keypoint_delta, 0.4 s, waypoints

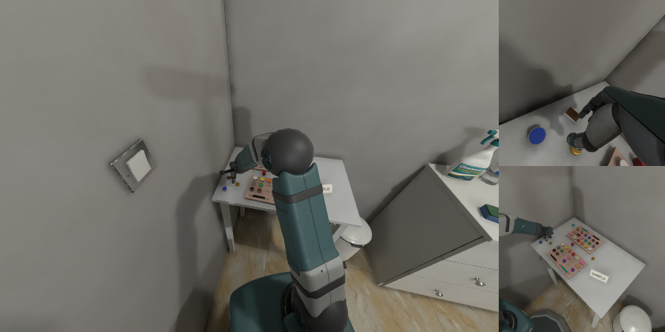R -89 650 605, -15 99 -3, -18 0 98, 21, tips 15 22 124, 15 72 125, 6 44 74. Base. Camera 687, 0 68 73, 100 0 0

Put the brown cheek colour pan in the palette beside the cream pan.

R510503512466495501478494511t500499500i500500500m499500500 B500500500
